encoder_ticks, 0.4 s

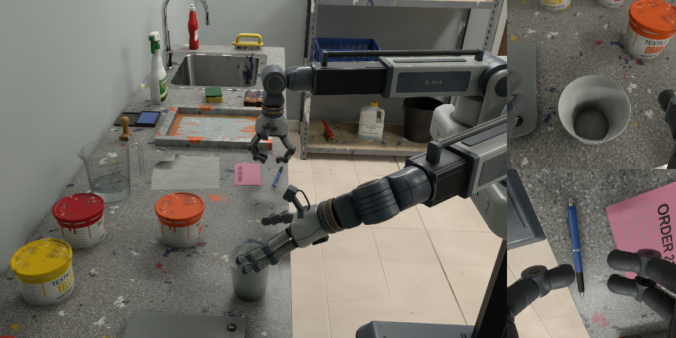R joints -8 90 166 0 -90 21, 630 -88 57, -1 0 -100, 98 -22 -1, 26, tips 0 -22 129, 12 21 131, -12 21 131. L joints 34 86 63 51 -54 23, 650 386 138, 81 -22 -55, -25 -97 0, 124, tips 0 71 146, 12 -70 147, -12 -70 147. Torso joints 704. Camera 632 1150 724, 3 -87 -49, -100 -5 2
1957,3070,166,2048,1022,2282,26,0,-22,129,12,21,131,-12,21,131,2431,3031,63,2628,1434,2304,124,0,71,146,12,-70,147,-12,-70,147,704

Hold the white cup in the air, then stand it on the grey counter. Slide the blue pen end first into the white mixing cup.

1949,3071,164,2048,1021,2290,26,0,-23,129,12,21,131,-12,21,131,2429,3022,64,2631,1441,2298,118,0,66,146,12,-66,147,-12,-66,147,704
